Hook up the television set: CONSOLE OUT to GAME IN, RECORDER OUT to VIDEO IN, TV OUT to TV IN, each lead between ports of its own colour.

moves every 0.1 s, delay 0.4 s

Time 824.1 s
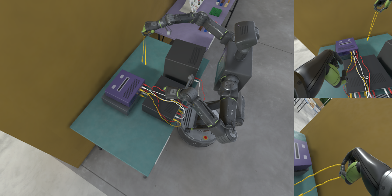C559 R495734523446584509418450473000t518539607i519551608m506545563r490543556l478542551e607724557 L538747399515591540594499467011t518471606i517435607m506457574r490460566l479461560e607735324

B491561455
B491562454
B491563453
B490564452
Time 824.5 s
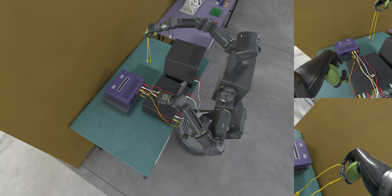C559 R501734518448584516415450483000t518539607i519551608m506545563r490543556l478542551e616724538 L527747390520591538589499455011t518471606i517435607m506457574r490460566l479461560e587735308

B490564452
B491564452
B491564453
B491563453
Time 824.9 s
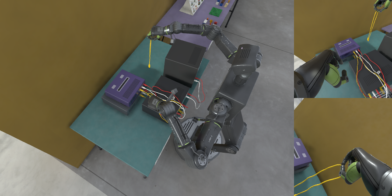C559 R507734511451584524413450497000t518539607i519551608m506545563r490543556l478542551e625724510 L513747380525590534581499441011t518471606i517435608m506457574r490460566l479461560e555735288

B491562453
B491561454
B491559456
B491558458
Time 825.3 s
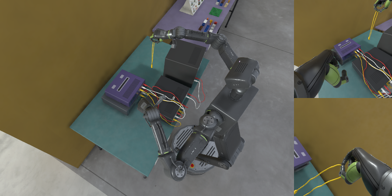C559 R511734505454584530414450508000t518539607i519551608m506545563r490543556l478542551e628724492 L500747375530590531573499431011t518471606i517435607m506457574r490460566l479461560e534735280

B491555459
B492552461
B492551462
B492547465
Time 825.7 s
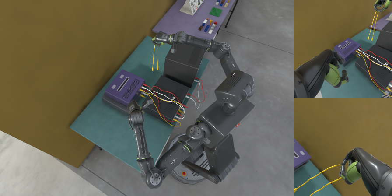C559 R515734499459584537416450520000t518539607i519551608m506545563r490543556l478542551e629724469 L486747371534590526562499422011t518471606i517435607m506457574r490460566l479461560e506736272

B493544467
B494541470
B494538472
B494533475
